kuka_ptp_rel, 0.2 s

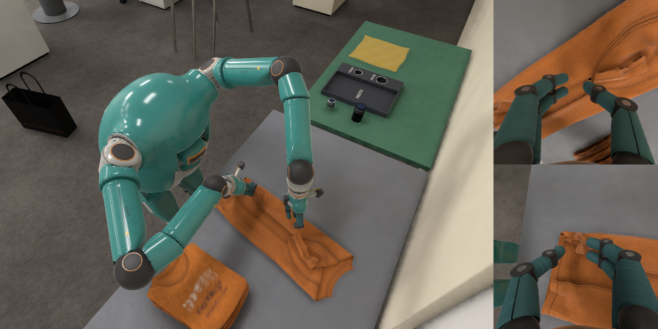R joints 97 65 -71 137 81 -44 95, 347 21 74, -1 67 -74, 100 1 -1, 32, tips 0 -25 145, 12 24 147, -12 24 147. L joints 145 30 -125 79 -48 55 11, 561 -9 68, 7 -4 -100, 71 -70 8, 21, tips 0 20 145, 12 -19 147, -12 -19 147. Torso joints 384. Base. Camera 710 -526 1000, -34 53 -78, 84 54 0

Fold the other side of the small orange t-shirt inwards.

R: PTP_REL {A1 0.26, A2 -1.69, A3 -0.17, A4 -0.91, A5 -1.04, A6 -0.42, A7 0.99}
L: PTP_REL {A1 1.43, A2 2.94, A3 -0.77, A4 6.17, A5 -0.64, A6 -1.63, A7 9.72}
SET_torso({t1 -0.9})
